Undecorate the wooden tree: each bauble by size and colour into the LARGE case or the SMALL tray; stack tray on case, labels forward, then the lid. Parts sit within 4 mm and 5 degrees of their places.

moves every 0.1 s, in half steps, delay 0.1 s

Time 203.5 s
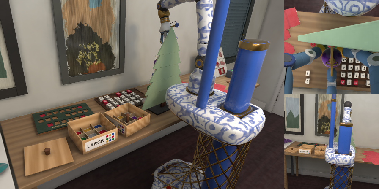C526 R546571582523594475405517475040t500473647i525514647m476514646e575493532

R500500500t500505500i496498500m504498500
Rt500505500i496498500m504498500
Rt500501500i500499500m501499500
Rt500504498i496497498m504498498
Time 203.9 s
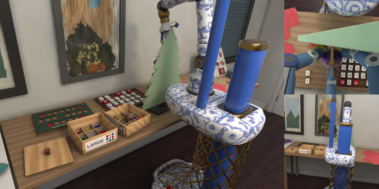C526 R546570582523594475405517475034t500476647i522513647m478513647e575492532

R497496504t500507497i491495496m508495496
R495492507t500510496i488493495m511494495
R485486516
R475486521t500507497i491494496m508495497
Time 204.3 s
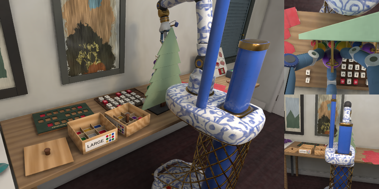C526 R545569583523594475405517475032t500477647i522513646m479512646e574493533

R447500515504498498500t500506498i493496497m507496498
R423518502505496497500
R407538478508498494500m507496497
R403552460510502493500t500507497i491495496m508495496
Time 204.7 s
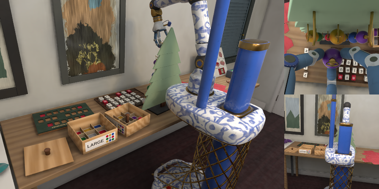C526 R530572584526594478406521475032t500477647i522513646m479512646e566496538

R409562442511504495500t500508497i490494496m509495496
R419568433511506495500i489493495m510494495
R429572423511510495500
R438572419513512494500
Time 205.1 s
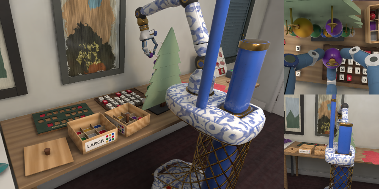C526 R514584572530594484406527479032t500477647i521513646m479512646e559498538

R449572413513514496500
R459574411512516497500
R467574409510518497500
R473574408513518498500
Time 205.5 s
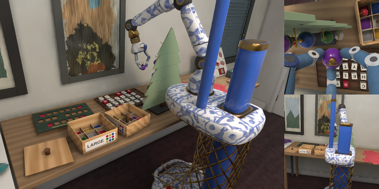C526 R504600553533594489406532492032t500477647i522513646m479512646e550501534

R479576406513518498500
R482576404511518499500
R487576404511518499500
R490576405512518501500
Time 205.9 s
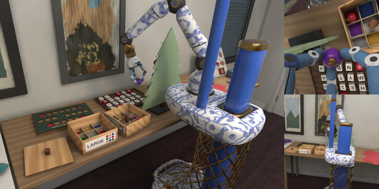C526 R500617533534594494406534508032t500477647i522513646m479512646e542505528

R491578404512518503500
R492578406512516503500
R494576410512514503500e454536442
R494572419511512504500e459538442
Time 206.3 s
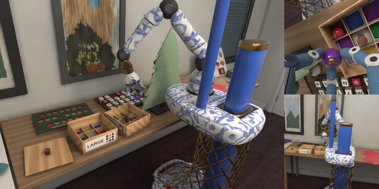C526 R499634513533594499408532522032t500477647i522513646m479512646e532511519

R494562441506510504500e466536457
R494550461504506503500e474530470
R498528481e486516485
R499508494501500502500i491495497m508496497e496504497
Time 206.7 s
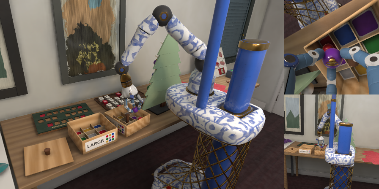C526 R498646502532595502409530530032t500477647i522513646m479512646e524519509

Rt500506498i493496498m506497498
hold
Ri492495497
hold
R500516500
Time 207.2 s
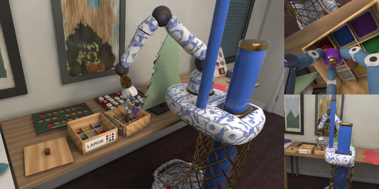C526 R497646501531595502409529529032t500477647i522513647m479512646e524520509

R500544500
R500566500
R500574500
R500564500t500507497i490494496m508495497
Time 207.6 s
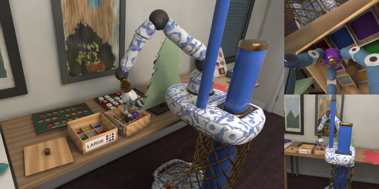C526 R497654501531595502409529530032t500477647i522513647m479512646e519525508

R500546500t500508496i489494495m509494496
R500526500t500509496i489493495m510494496
R500510500
Rt500508497
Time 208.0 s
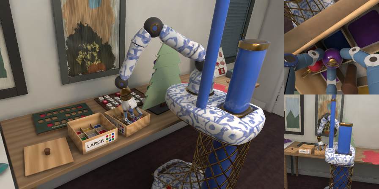C526 R497665501531595501409529530032t500478646i521513646m479512646e514533508

hold
hold
R500502500t500504499i495497498m505497498
R500504500t500501500i499500500m500500501
R500504500t500499500i501501500m499501500
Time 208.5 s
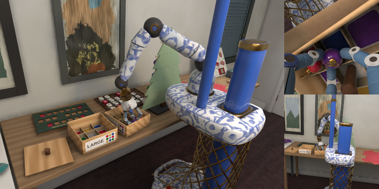C526 R497665501531595501409529530032t500477646i521513646m479512646e514533508

Rt500499500i501501500m498501500
Rt500498500i502501500m498502500
R501500502t500498499m497502500
R501490502t500497499i503502500m496503501
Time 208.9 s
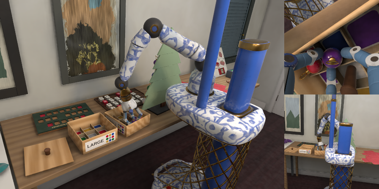C526 R497666501531595502409529530035t500475647i523514647m478512646e514533508

R500478500i503502500m495504501
R500456500t500498500i501501499m498502500
R500434504t500498500i500499500
R502416528495494498500i500499500
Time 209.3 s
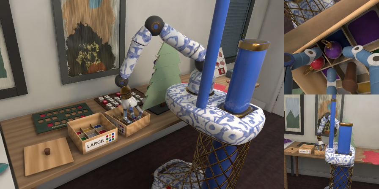C526 R497661501531595502409529529043t500472646i526515646m474515646e516530508

R505408556489490496500
R506410577487486495500
R507418588486482494500
R508422594485478492500
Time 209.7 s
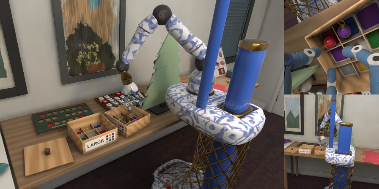C526 R498642511532595498408531522043t500471646i526514646m475515646e526517517

R510424593482478491500
R511424592482478491500
R513424591481478489500
R514422589481478489500
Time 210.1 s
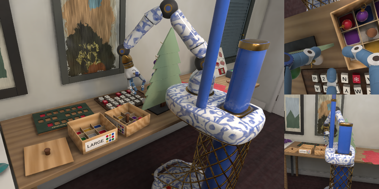C526 R500626531537592492407538503043t500471646i526514646m475515646e534511529

R517420590480478490500
R521418585480478492500
R525418583479478493500
R531416578479480493500
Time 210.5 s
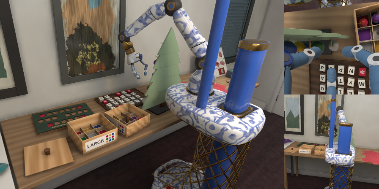C526 R503609549545588485411542483043t500471646i526514646m475515646e540509538

R539414572477482493500
R549418561479486497500
R558426545480492501500
R557452521486498503500
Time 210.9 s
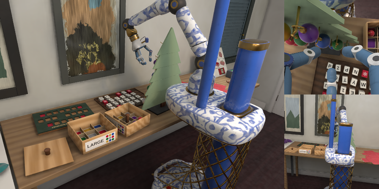C526 R511591564549584478415540465043t500471646i526514646m475515646e547506543

R548478503490502503500
R528494498
R508498498
hold
